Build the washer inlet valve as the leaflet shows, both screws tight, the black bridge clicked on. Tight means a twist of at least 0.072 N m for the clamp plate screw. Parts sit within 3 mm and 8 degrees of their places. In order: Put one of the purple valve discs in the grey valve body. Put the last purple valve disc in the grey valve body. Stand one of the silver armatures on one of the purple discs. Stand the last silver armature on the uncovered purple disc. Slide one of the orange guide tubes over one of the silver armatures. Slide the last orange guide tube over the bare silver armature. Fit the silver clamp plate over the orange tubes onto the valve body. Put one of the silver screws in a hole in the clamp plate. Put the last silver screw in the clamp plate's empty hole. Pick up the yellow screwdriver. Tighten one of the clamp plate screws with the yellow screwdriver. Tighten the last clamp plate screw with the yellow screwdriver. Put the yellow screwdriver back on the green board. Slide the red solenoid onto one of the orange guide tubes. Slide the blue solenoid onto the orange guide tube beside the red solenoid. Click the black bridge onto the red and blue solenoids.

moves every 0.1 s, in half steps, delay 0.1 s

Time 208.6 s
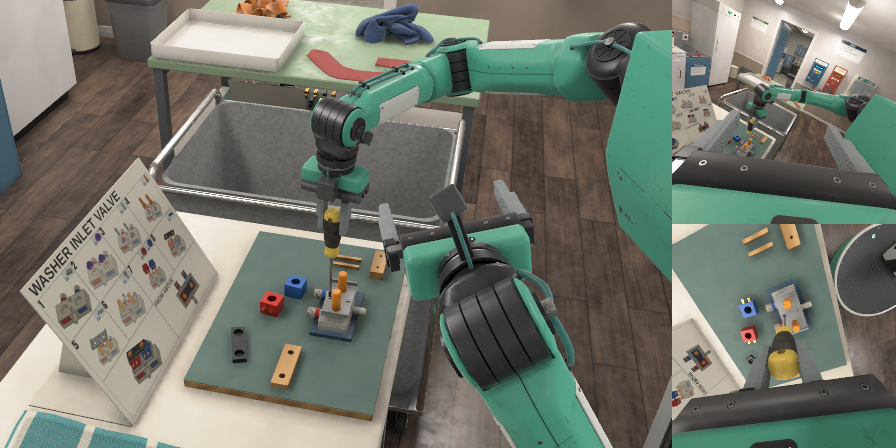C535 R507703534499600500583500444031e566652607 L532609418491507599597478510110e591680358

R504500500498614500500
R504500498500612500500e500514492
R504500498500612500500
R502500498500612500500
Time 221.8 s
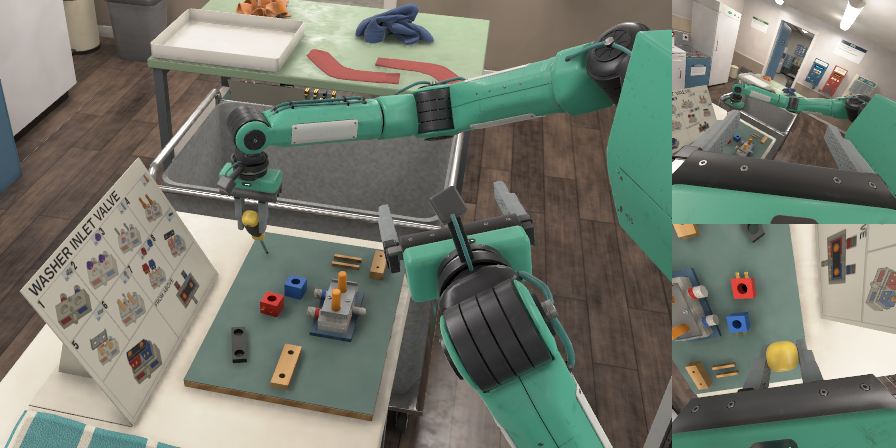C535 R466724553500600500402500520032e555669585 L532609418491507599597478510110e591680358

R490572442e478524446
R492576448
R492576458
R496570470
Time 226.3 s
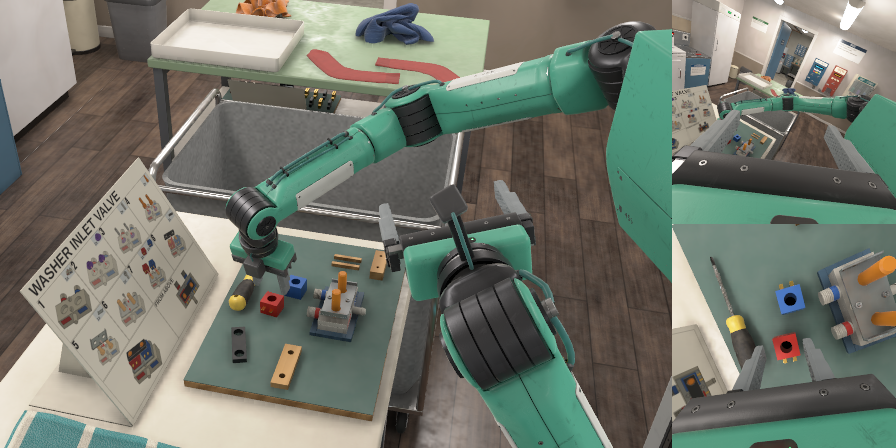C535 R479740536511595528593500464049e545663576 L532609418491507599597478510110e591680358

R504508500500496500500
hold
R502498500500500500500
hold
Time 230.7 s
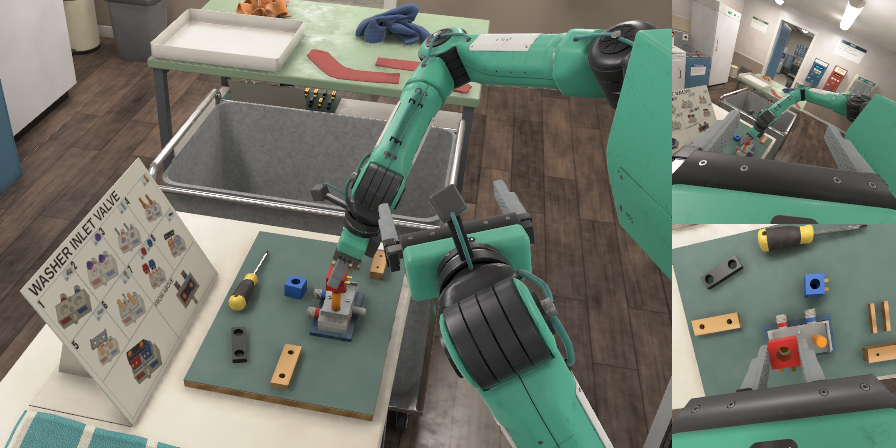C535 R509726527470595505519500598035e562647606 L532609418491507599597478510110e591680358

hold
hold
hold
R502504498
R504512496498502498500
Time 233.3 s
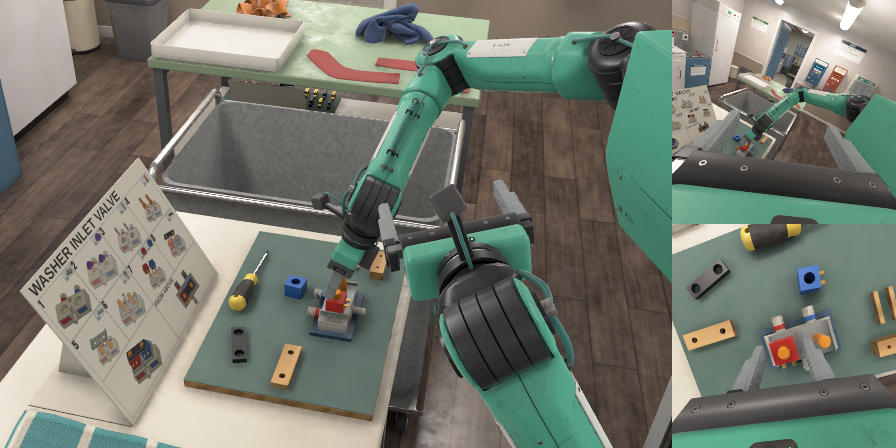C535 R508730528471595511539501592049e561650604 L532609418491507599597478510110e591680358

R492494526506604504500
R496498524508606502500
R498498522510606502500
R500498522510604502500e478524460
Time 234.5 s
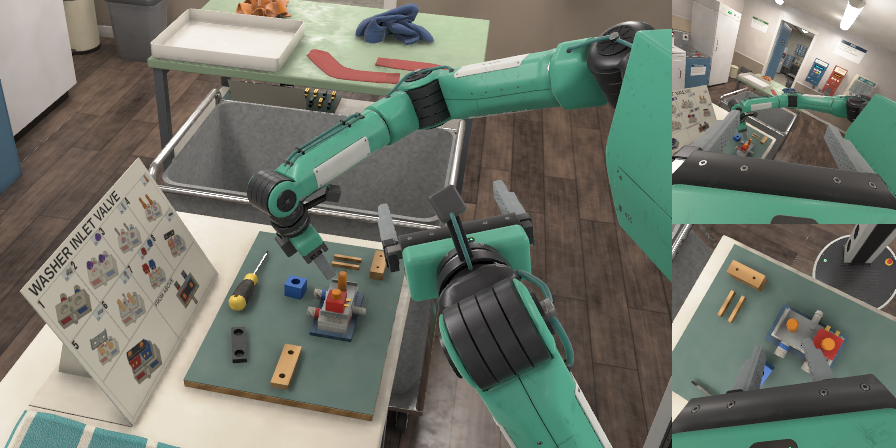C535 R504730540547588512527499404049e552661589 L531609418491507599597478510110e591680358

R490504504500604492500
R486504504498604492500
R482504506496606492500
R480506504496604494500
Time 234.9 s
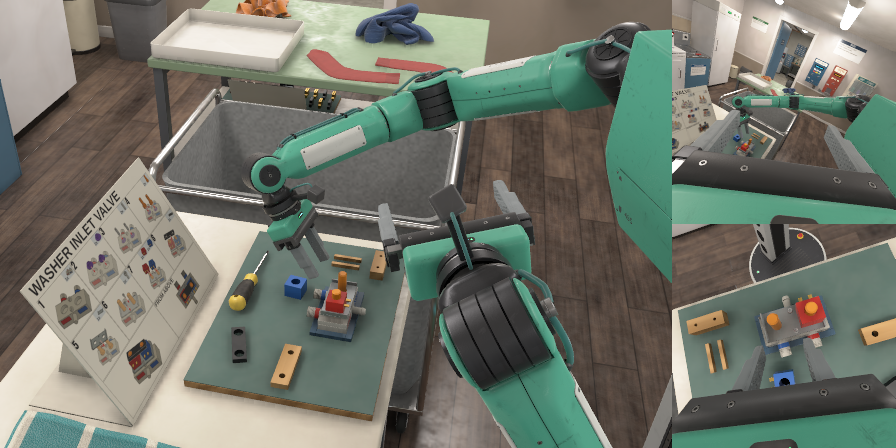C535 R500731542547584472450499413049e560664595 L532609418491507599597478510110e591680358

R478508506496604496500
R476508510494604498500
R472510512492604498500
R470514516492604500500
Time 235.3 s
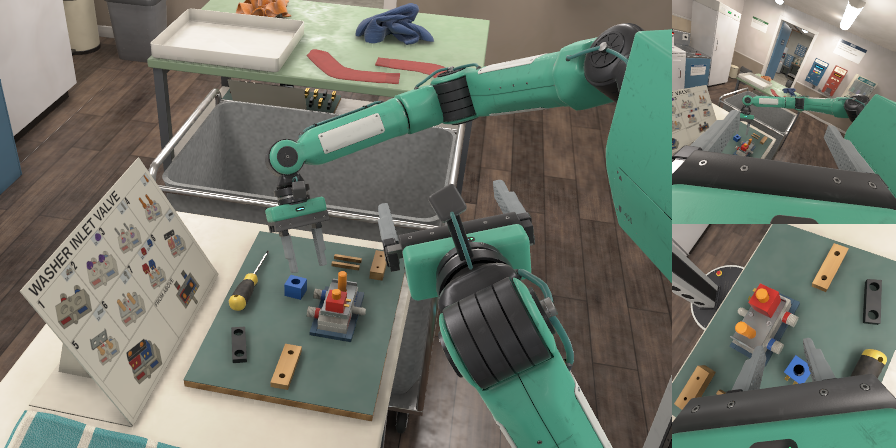C535 R495733544515581443403500475049e574664606 L532609418491507599597478510110e591680358

R476522516494586502500
R484530510496554502500
R492530504498526502500
R498518500500510500500
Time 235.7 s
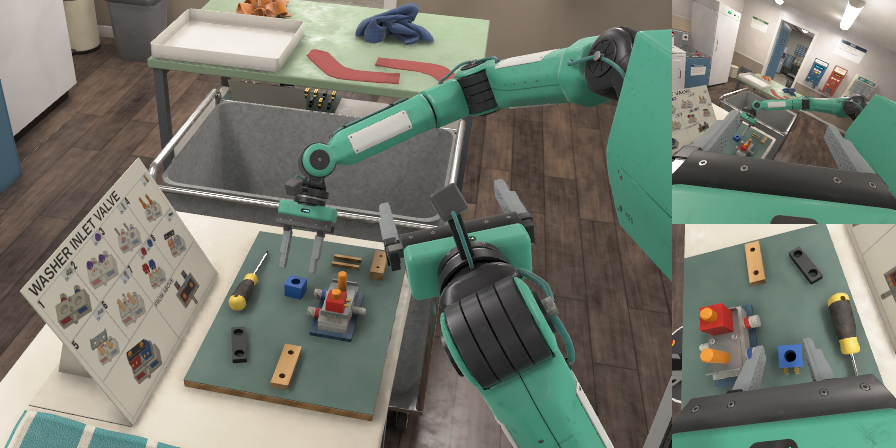C535 R490739547483578440404501528049e582664610 L532609418491507599597478510110e591680358

R500506500500504500500
hold
hold
hold
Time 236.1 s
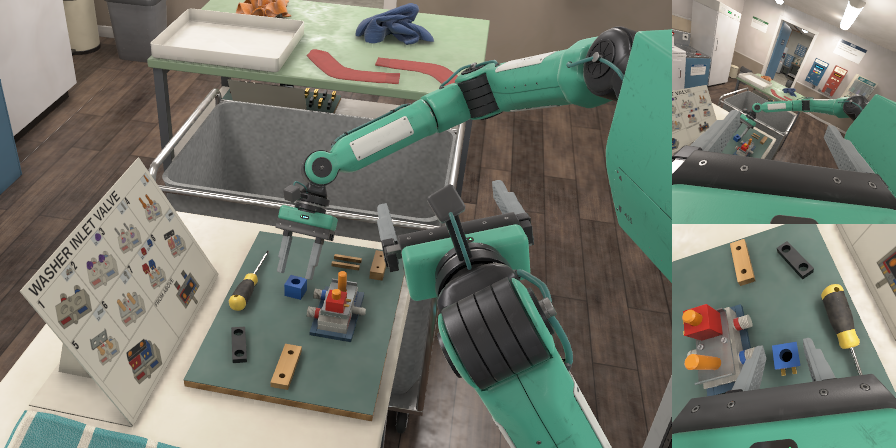C535 R489741547481578440405501531049e582665610 L532609418491507599597478510110e591680358

hold
hold
hold
R502498496
hold
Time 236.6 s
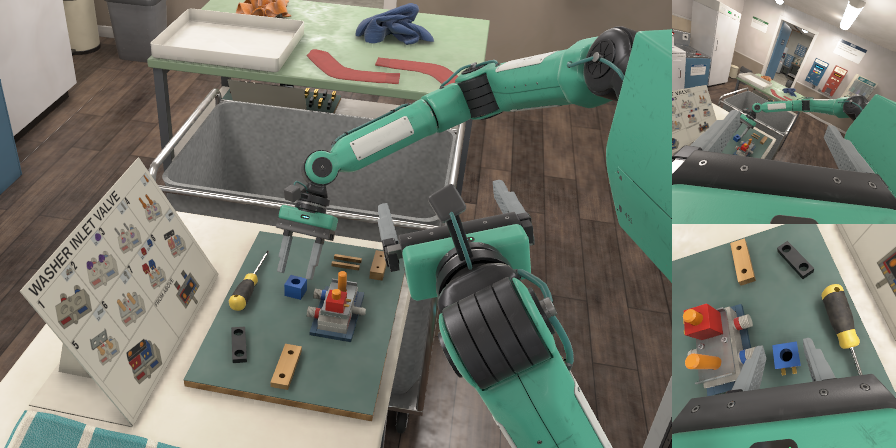C535 R489741547481578440405501531049e582665610 L532609418491507599597478510110e591680358

hold
hold
R504510500
R504522502
R504528502
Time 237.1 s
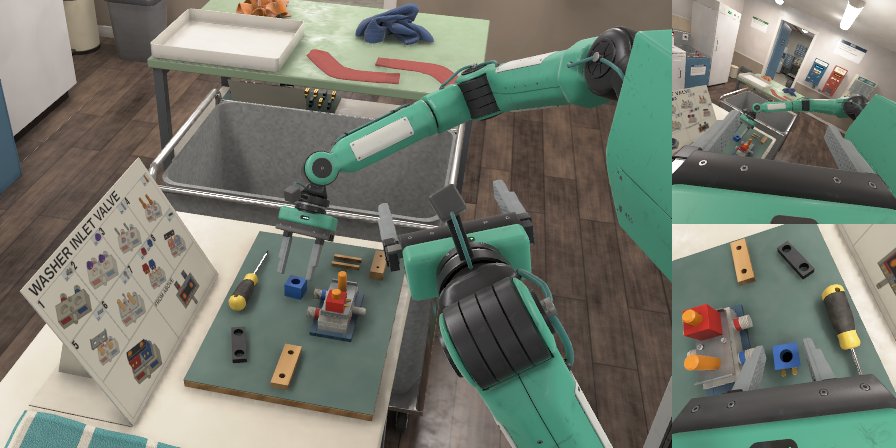C535 R489743547481578440405501531049e582666609 L532609418491507599597478510110e591680358

R504524500
R504516498
R502506498
hold
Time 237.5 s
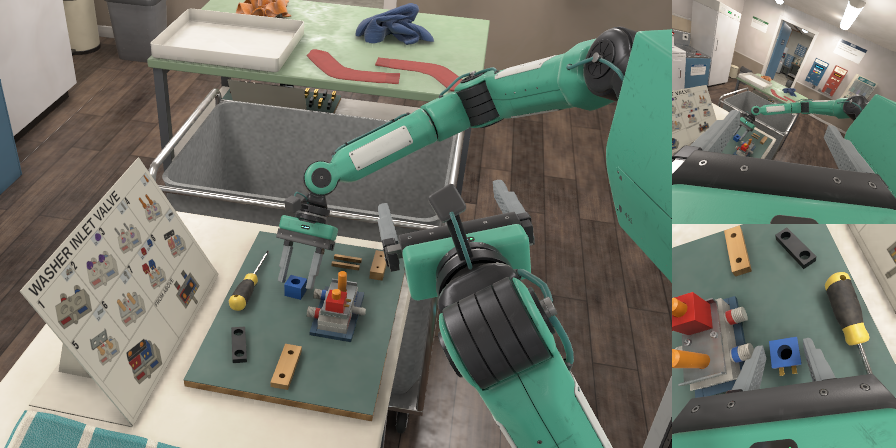C535 R490748547481578440405501531049e582669607 L532609418491507599597478510110e591680358

hold
R504496500500502500482
hold
R502498498
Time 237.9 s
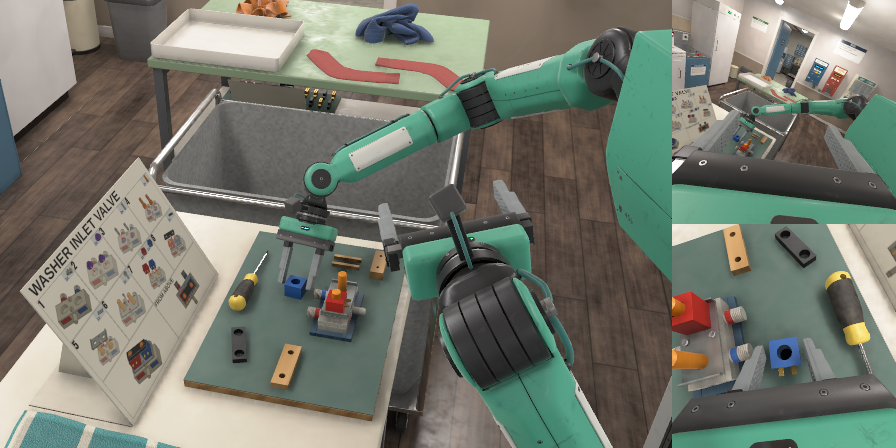C535 R490748547481578440405501532037e583668608 L532609418491507599597478510110e591680358

R502498498500500502493
hold
hold
R504472498502496500504
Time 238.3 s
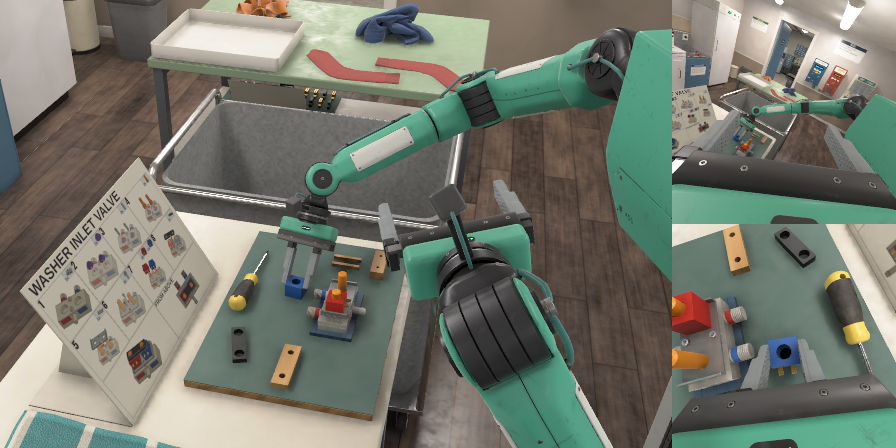C535 R490748547480578440405500532035e583668608 L532609418491507599597478510110e591680358

R508444494500484500500
R520432490500450500500
R534438488500416500500
R538446488500400500500
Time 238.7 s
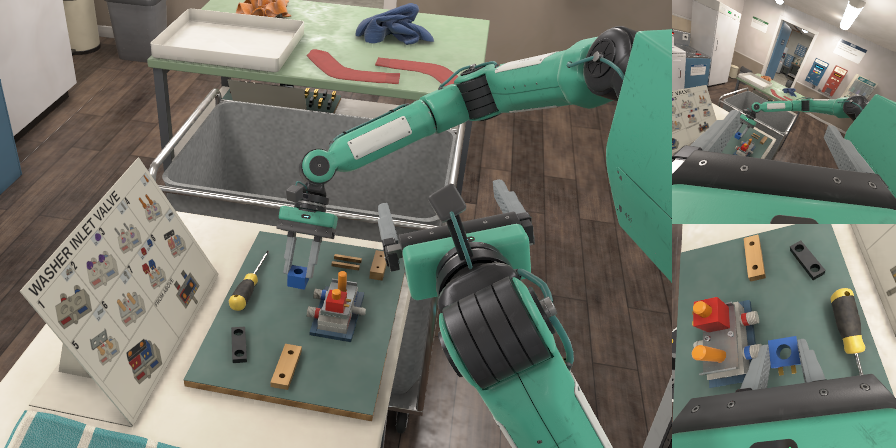C535 R493737546496578438400500507035e578665608 L532609418491507599597478510110e591680358

R538458490498396498500e424498450
R538466494500394498500
R536470498500394500500
R534472502500394500500
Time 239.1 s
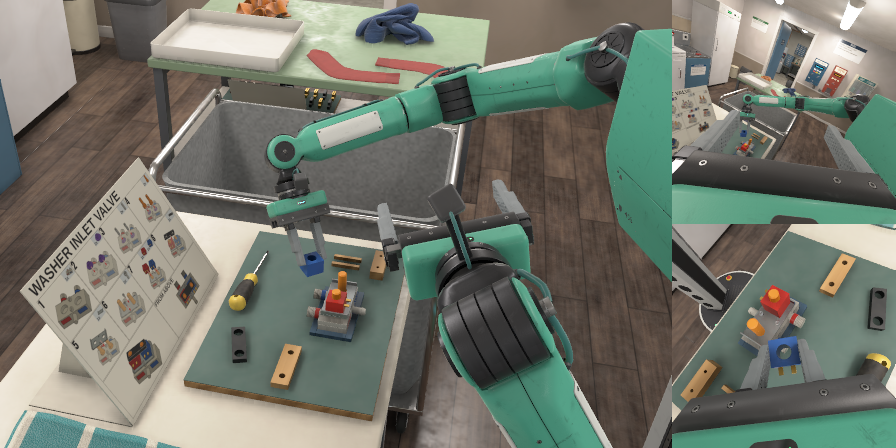C535 R500729545540578452424499435035e564664598 L531609418491507599597478510110e591680358

R530472504500394500500e434478452
R524474504500394500500e432450464
R520476504500394500500e432430472
R518478506500394500500e440424476
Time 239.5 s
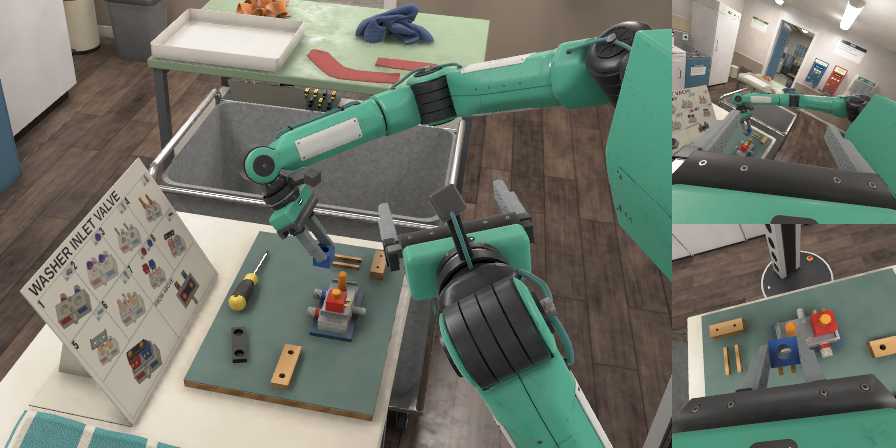C535 R505724546562578495494499400035e550654591 L532609418491507599597478510110e591680358

R516480506500396500500e452430478
R514482506500396502500e464444482
R510484506500396502500e474452488
R508484504500398500500e484462494
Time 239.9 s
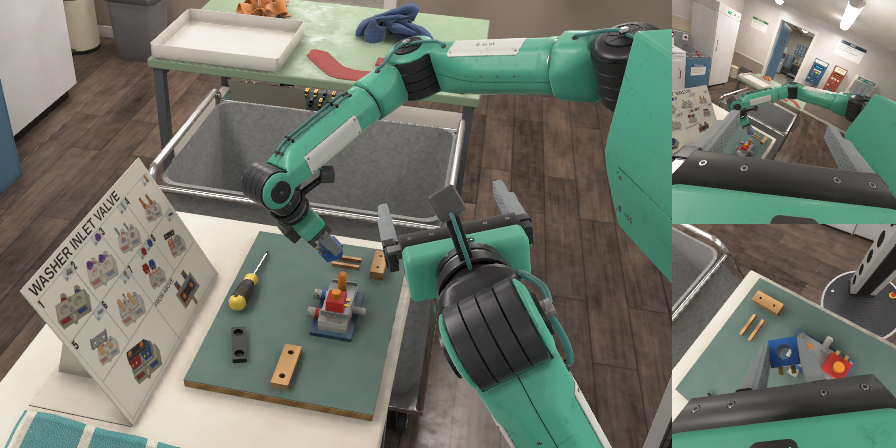C535 R508721548546579541567499426035e543641589 L532609418491507599597478510110e591680358

R506484500500398500500e494472502
R504486496500396500500e502478510
R502490492500396500500e508478518
R502490490502398500500e516476528
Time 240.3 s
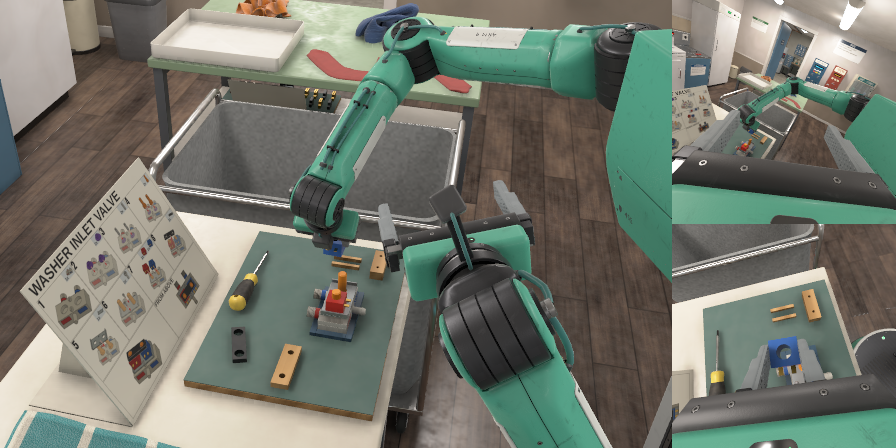C535 R509718548503579561600499495035e544634592 L532609418491507599597478510110e591680358

R504492488500398500500e526478536
R506496486500398500500e540482550
R506498482500396502500
R508506478500396502500
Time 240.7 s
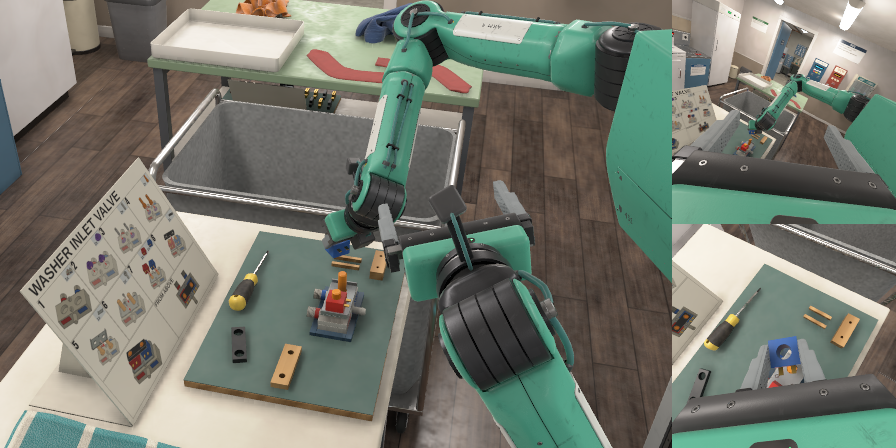C535 R509717544459579546574500567035e552630602 L532609418491507599597478510110e591680358

R512514478500404500500
R512530484500432500500
R508540490500466500500
R502530496500488500500
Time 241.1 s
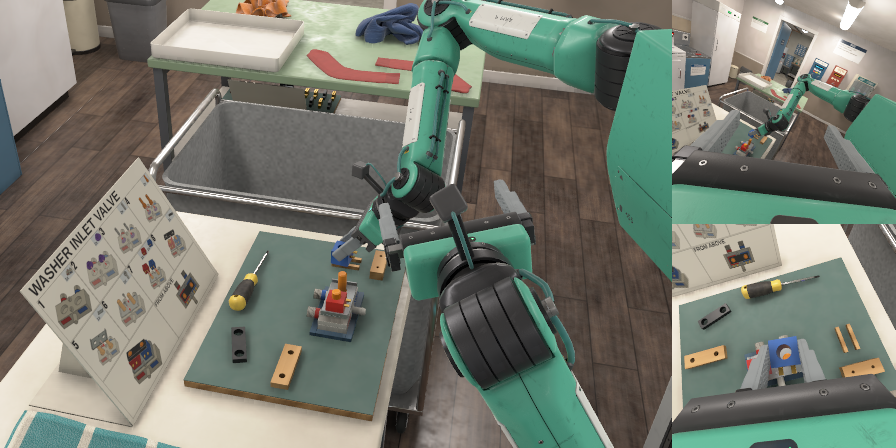C535 R512722540440579514523500597035e561629610 L532609418491507599597478510110e591680358

R502512498500496500500
hold
hold
hold
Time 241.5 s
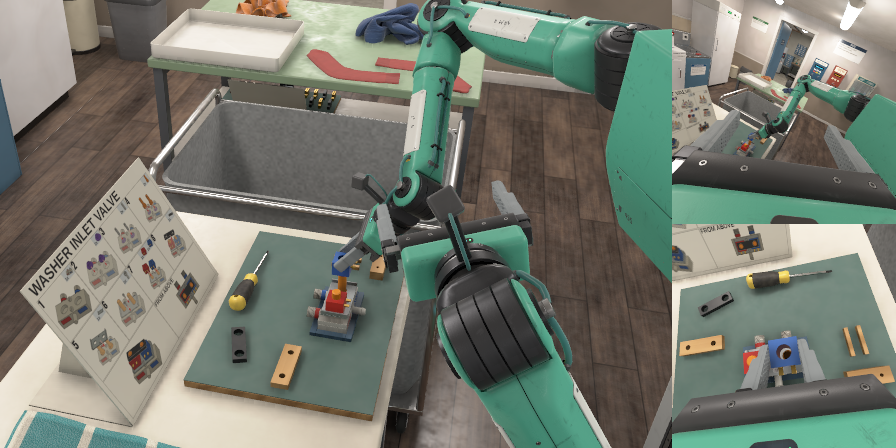C535 R512725540440579512520500598035e561630610 L531609418491507599597478510110e591680358

R502498500
hold
hold
R502504500498498502500
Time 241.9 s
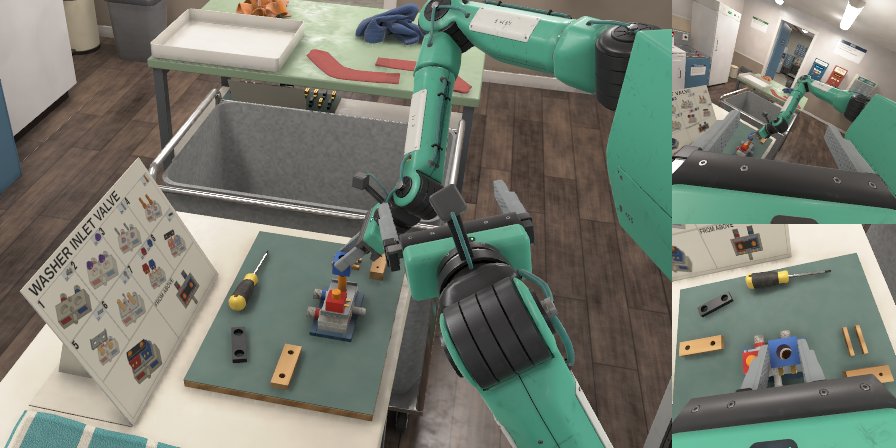C535 R512725540440579512520500598035e561630610 L532609418491507599597478510110e591680358

R502512500
R502518500500498502500e488504490
R502522498
R502532498
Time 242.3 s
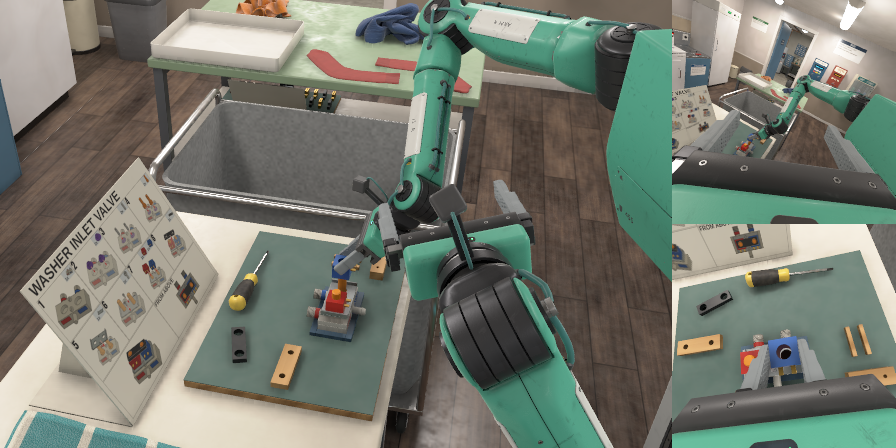C535 R512728540439578511519501598035e560631609 L532609418491507599597478510110e591680358

R502542500
R502538500
R502528500
R502514498
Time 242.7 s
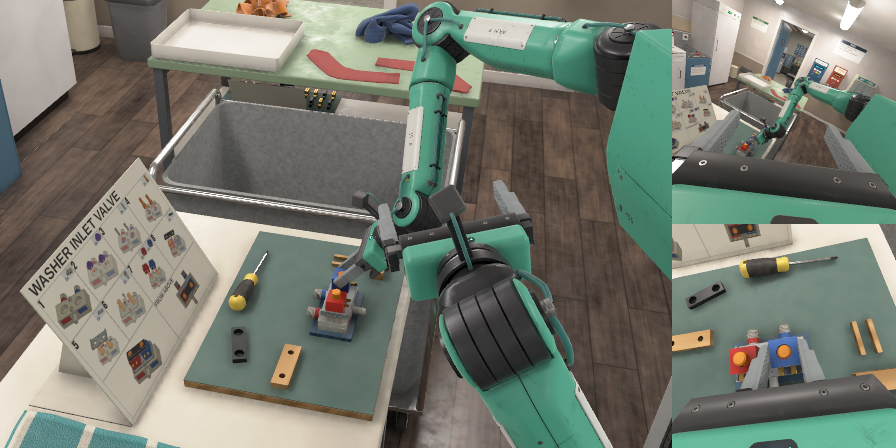C535 R512737540439578511519501598035e558635606 L532609418491507599597478510110e591680358

hold
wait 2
R502498500
hold
hold
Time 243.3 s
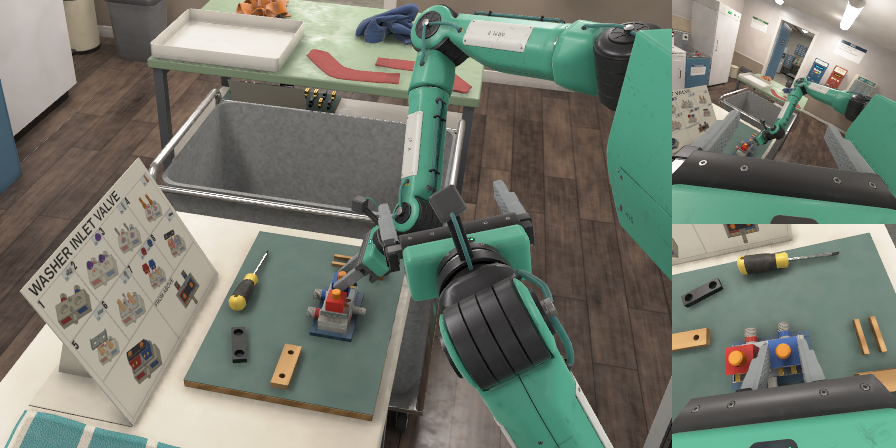C535 R512738540439578511519501598035e558636606 L532609418491507599597478510110e591680358

hold
R502498498500500500510
R502498498500500500506
hold
R502498500
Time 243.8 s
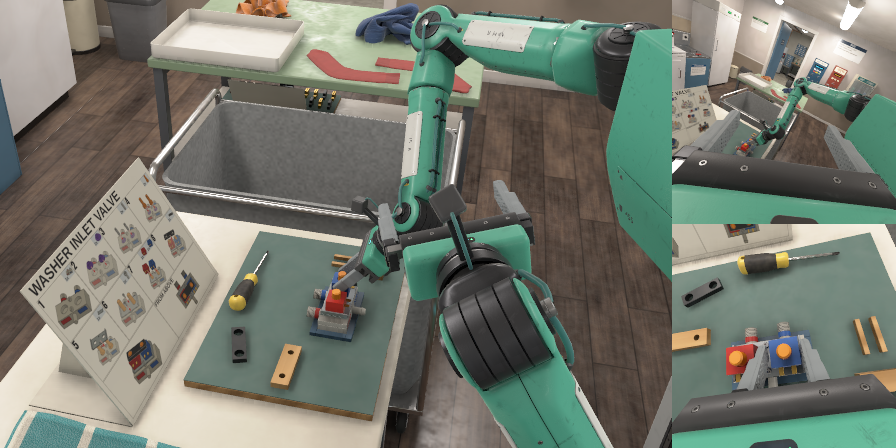C535 R512738540439578511519501598041e558636606 L532609418491507599597478510110e591680358

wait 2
R502492500
R502478500
R504464498
R504458500
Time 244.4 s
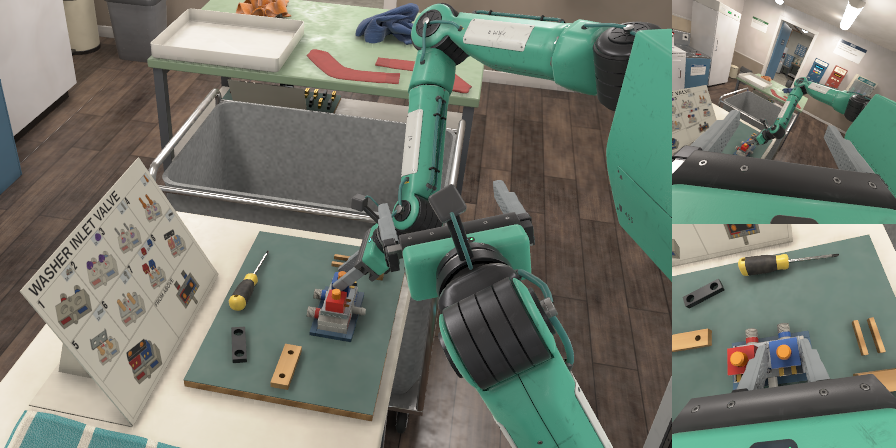C535 R512735540439578511519501598041e559634608 L532609418491507599597478510110e591680358

R502464500
hold
R500494498
hold
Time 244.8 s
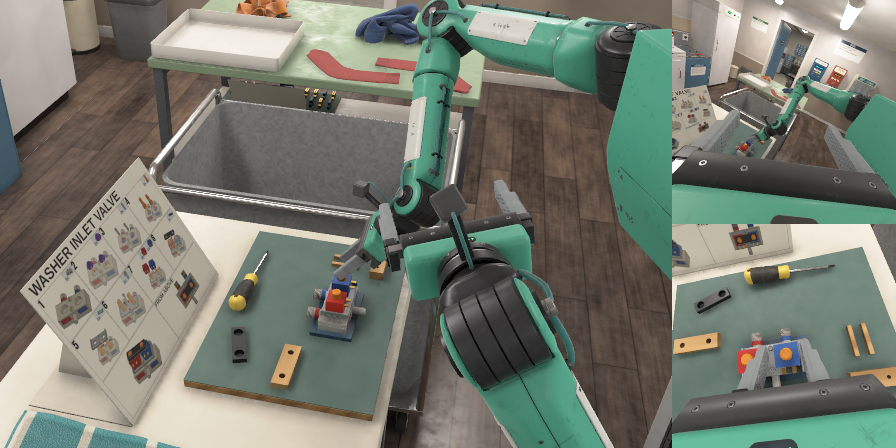C535 R512729540439578511519501598041e560632609 L532609418491507599597478510110e591680358

R502498500
hold
hold
R504498502
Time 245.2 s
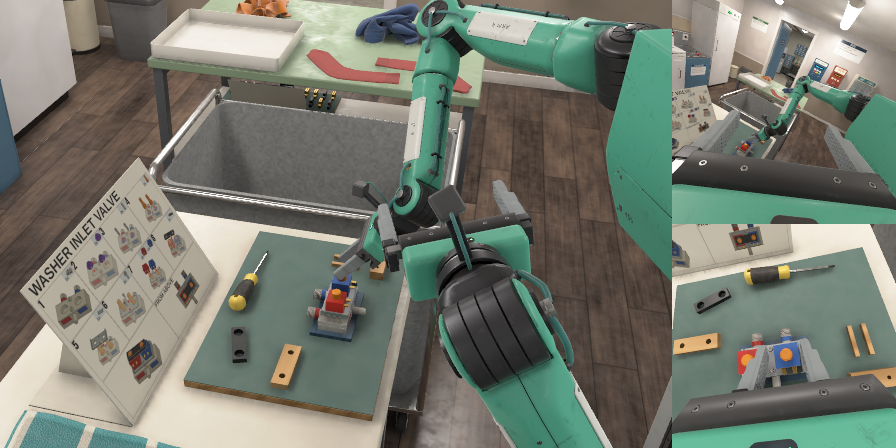C535 R512729540439578511519501598041e560632609 L532609418491507599597478510110e591680358

hold
hold
hold
R492482492500498500540
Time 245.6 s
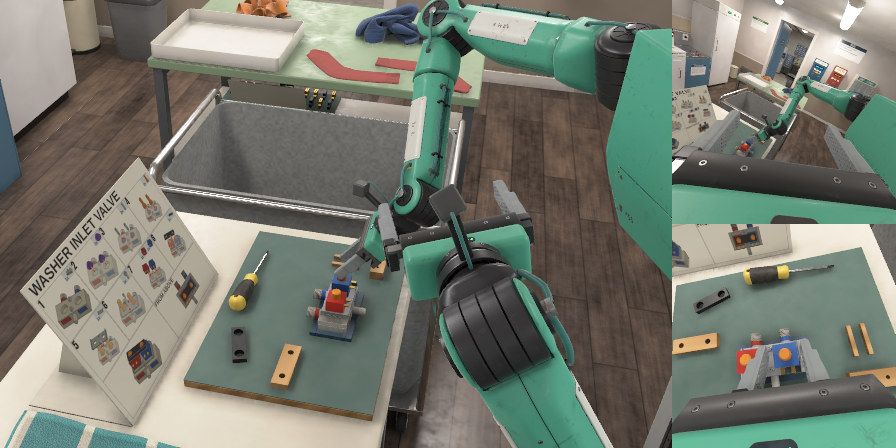C535 R512729540439578511519501598041e561632609 L532609418491507599597478510110e591680358

R478468482500496500540
R454474466500492500540
R432492450500486502540e452496460
R420506442500482502540e444502448
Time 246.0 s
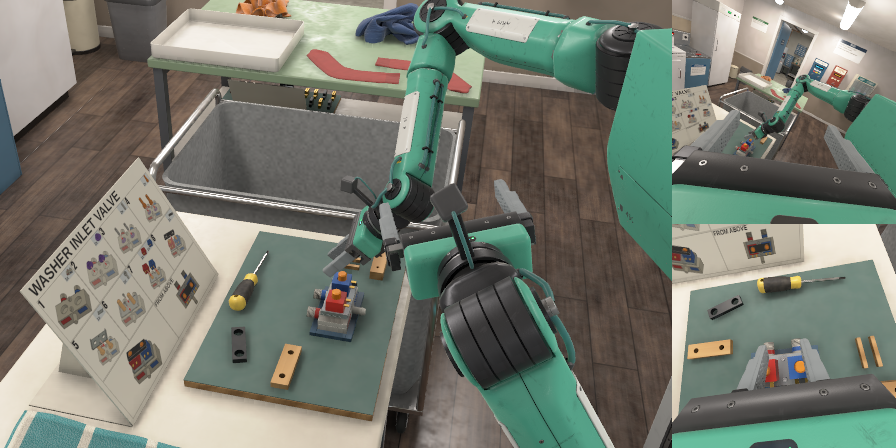C535 R502725534438578507512501599045e555630605 L532609418491507599597478510110e591680358

R418514442500482502540e446506446
R422520444500482500533
R424522444500482502500
R424526444500482502500
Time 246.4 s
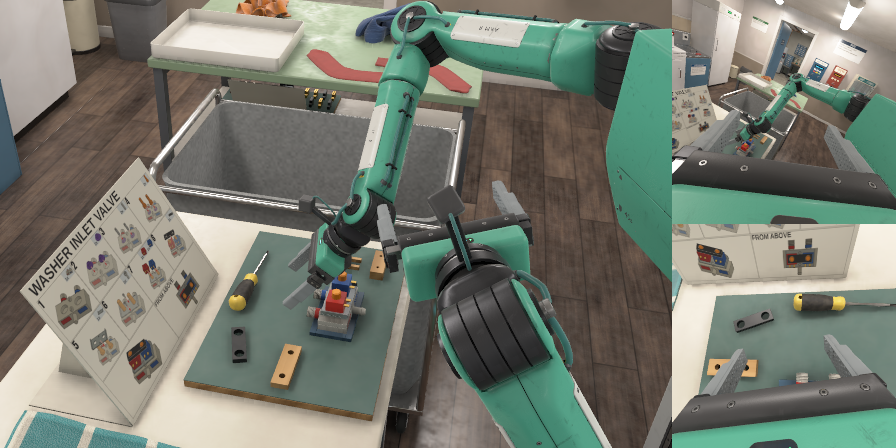C535 R484730521437578498498501600100e545632594 L531609418491507599597478510110e591680358

R426532446500482502500
R428536448500482502500
R434540452500486502500
R458540468500492502500
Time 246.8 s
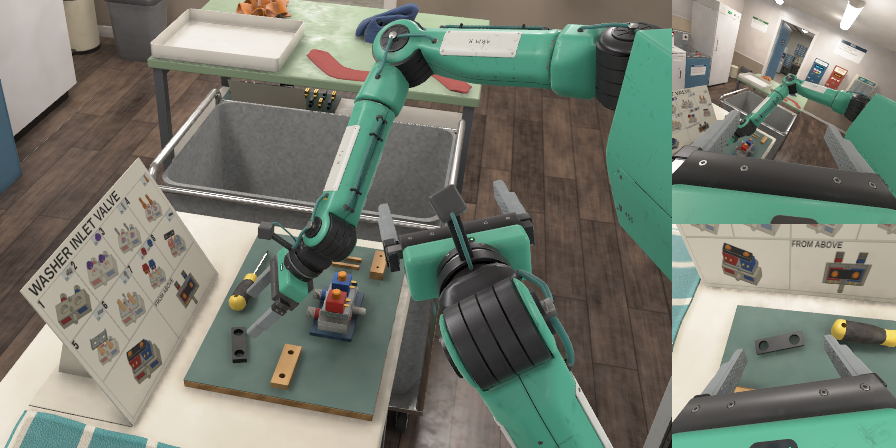C535 R468739510437577491486501599100e536637580 L532609418491507599597478510110e591680358

R482538484500496500500e484522460
R498526496
R502508500
hold
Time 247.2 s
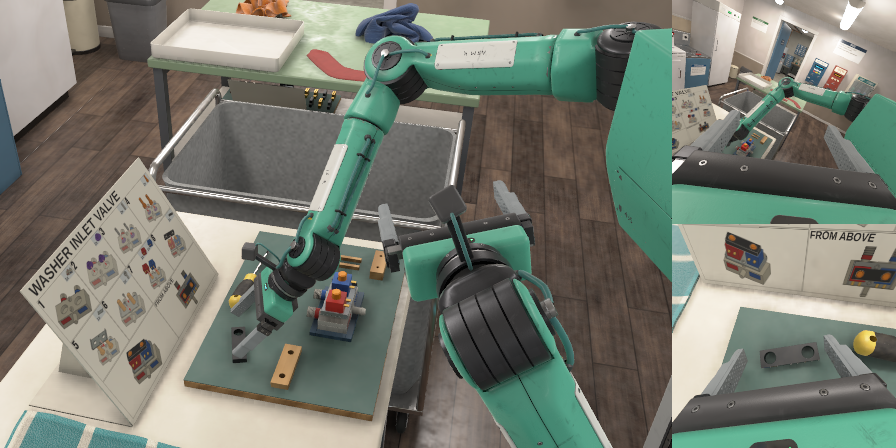C535 R465744507437577490484500599100e535640575 L532609418491507599597478510110e591680358

R502500500
hold
R502498500
hold
hold
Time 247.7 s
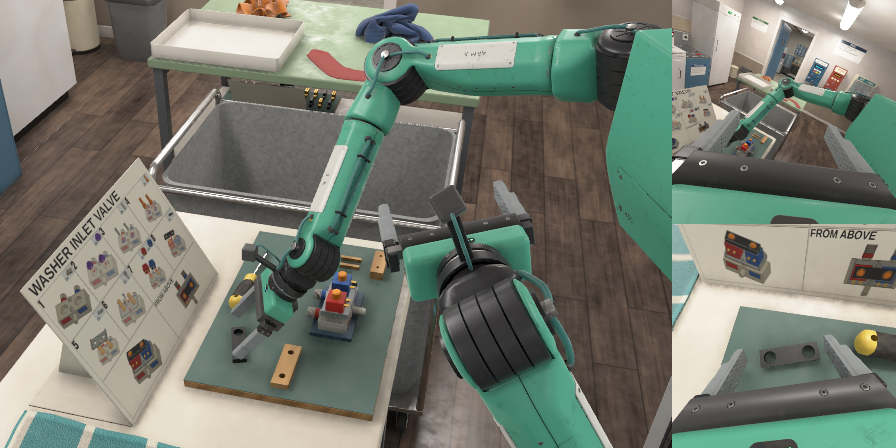C535 R465745507437577490484501599100e534640575 L532609418491507599597478510110e591680358

R502510504498500502500
R500522508
R502526506
R502522502
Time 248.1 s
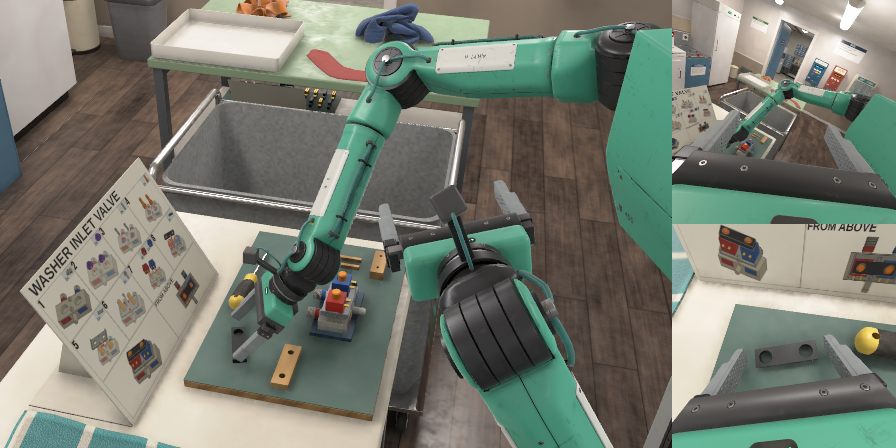C535 R465749508437577489484501599100e535643575 L532609418491507599597478510110e591680358

R502516500
hold
hold
R504498500
hold
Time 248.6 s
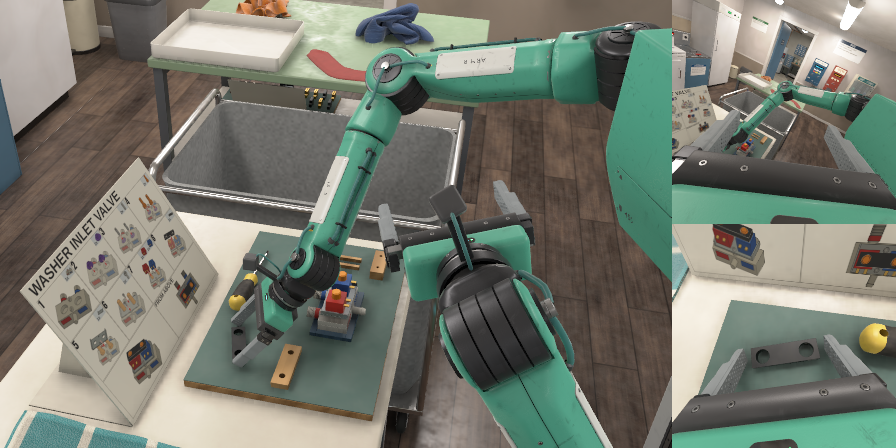C535 R465751508437577489484501599100e535645574 L532609418491507599597478510110e591680358

hold
R502498500500500500474
hold
hold
hold
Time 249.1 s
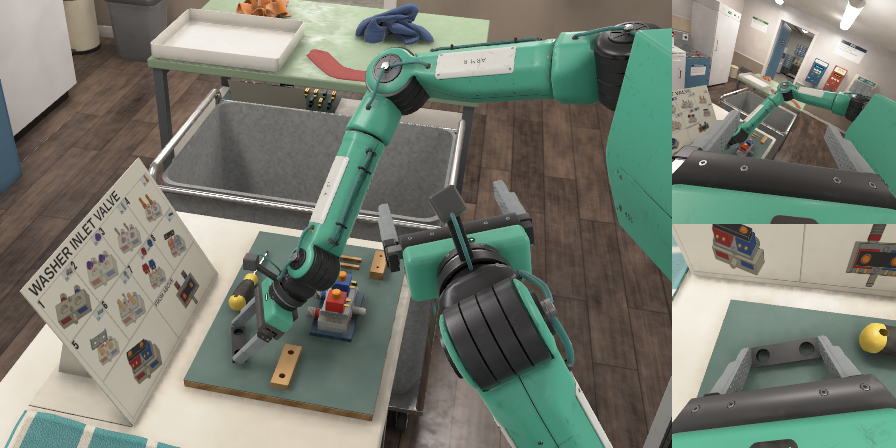C535 R465751508437577489484501599085e535645574 L532609418491507599597478510110e591680358

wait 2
R510478504
R520458510500502500500
R540446522500508500500
R560444532500512500500
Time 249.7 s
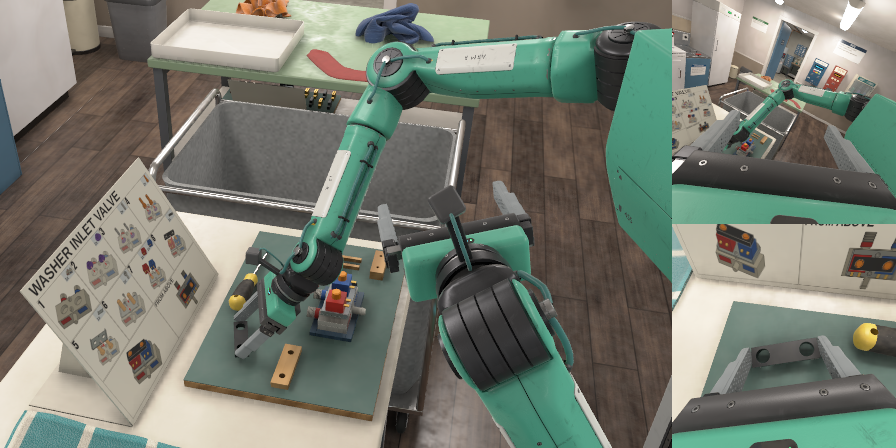C535 R468745510437577490486501599085e537640580 L531609418491507599597478510110e591680358

R572442538500516500500
R576446540500516500500
R576450540502518500500
R578454542502518500500e530478544
